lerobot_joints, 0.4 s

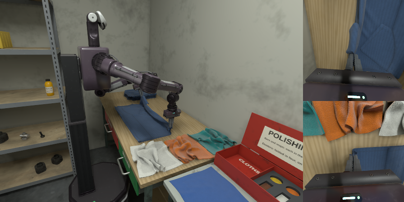R joints 68 56 -86 85 -75 -11 26, 486 -336 893, -1 -1 -100, -100 0 1, 3. L joints 4 10 -20 118 23 -104 -91, 472 164 976, 27 0 -96, -96 0 -27, 3. Torso joints 821. Base. Camera -101 -1163 1441, 43 84 -34, 89 -45 3
{"right_j1.pos": 68.2, "right_j2.pos": 56.1, "right_j3.pos": -85.7, "right_j4.pos": 84.5, "right_j5.pos": -75.2, "right_j6.pos": -10.9, "right_j7.pos": 26.4, "right_grip.pos": 2, "left_j1.pos": 3.7, "left_j2.pos": 10.0, "left_j3.pos": -19.5, "left_j4.pos": 117.9, "left_j5.pos": 22.9, "left_j6.pos": -104.2, "left_j7.pos": -91.3, "left_grip.pos": 3, "t1.pos": 820.8, "forward.pos": 0.0, "left.pos": 0.0, "turn_left.pos": 0.0}

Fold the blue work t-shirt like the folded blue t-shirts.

{"right_j1.pos": 66.8, "right_j2.pos": 58.5, "right_j3.pos": -85.6, "right_j4.pos": 88.4, "right_j5.pos": -74.5, "right_j6.pos": -11.7, "right_j7.pos": 27.7, "right_grip.pos": 2, "left_j1.pos": -4.0, "left_j2.pos": 13.5, "left_j3.pos": -21.2, "left_j4.pos": 125.1, "left_j5.pos": 23.2, "left_j6.pos": -104.0, "left_j7.pos": -88.5, "left_grip.pos": 0, "t1.pos": 820.8, "forward.pos": -0.1, "left.pos": 0.0, "turn_left.pos": 0.0}
